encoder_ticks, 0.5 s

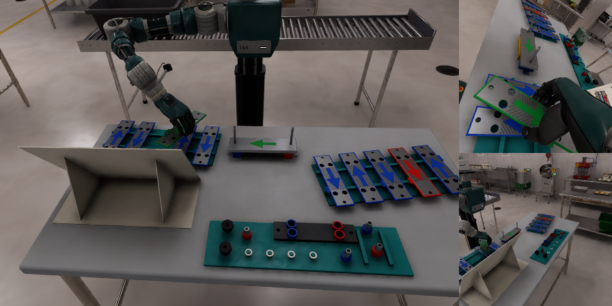R joints 74 78 -81 112 110 -58 -37, 433 -228 96, -11 3 -99, 43 90 -2, 50, tips 15 13 124, 21 78 125, 4 78 125, -13 78 121, -28 74 109. Torso joints 705. Base. Camera 1315 31 751, -75 -8 -66, -8 100 -4
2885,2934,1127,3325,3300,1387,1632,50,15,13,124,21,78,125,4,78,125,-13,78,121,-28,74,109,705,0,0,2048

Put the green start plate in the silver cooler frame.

2977,2836,1096,3488,2976,1431,2264,36,15,34,121,20,67,124,4,71,124,-13,74,121,-28,74,109,705,0,0,2048
